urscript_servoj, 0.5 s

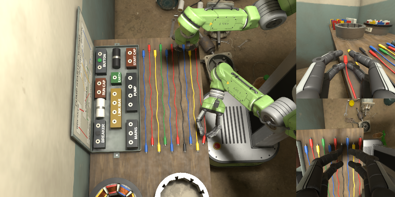R joints -11 -49 84 73 115 141 -47, 376 -183 99, 0 -17 -99, -100 0 0, 12, tips 18 -14 147, 18 14 147, -18 14 147, -18 -14 147. L joints -59 -35 66 35 54 159 -32, 305 184 26, 31 91 -27, 95 -32 -1, 13, tips 18 15 147, 18 -14 147, -18 -7 145, -18 10 146. Torso joints 750. Base. Camera 522 465 1274, 1 -33 -94, -100 3 -2
servoj([-0.1924, -0.8537, 1.4599, 1.2769, 2.0098, 2.4588, -0.8129]) # right
rq_move(230) # right
set_thumb([0.018, -0.014, 0.147]) # right
set_index([0.018, 0.014, 0.147]) # right
set_middle([-0.018, 0.014, 0.147]) # right
set_ring([-0.018, -0.014, 0.147]) # right
servoj([-1.0211, -0.6181, 1.1561, 0.6108, 0.9459, 2.7818, -0.5574]) # left
rq_move(228) # left
set_thumb([0.018, 0.015, 0.147]) # left
set_index([0.018, -0.014, 0.147]) # left
set_middle([-0.018, -0.007, 0.145]) # left
set_ring([-0.018, 0.010, 0.146]) # left
set_torso([0.750])
set_base([0.000, 0.000, 0.0000])

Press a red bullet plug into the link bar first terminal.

servoj([-0.1924, -0.8482, 1.4469, 1.2793, 2.0175, 2.4489, -0.8046]) # right
rq_move(228) # right
set_index([0.018, 0.015, 0.147]) # right
set_middle([-0.018, 0.015, 0.147]) # right
set_ring([-0.018, -0.015, 0.147]) # right
servoj([-0.8744, -0.7992, 1.2862, 0.9239, 1.2175, 2.6089, -0.5384]) # left
rq_move(229) # left
set_index([0.018, -0.014, 0.146]) # left
set_middle([-0.018, 0.005, 0.138]) # left
set_ring([-0.018, -0.004, 0.141]) # left
set_torso([0.753])
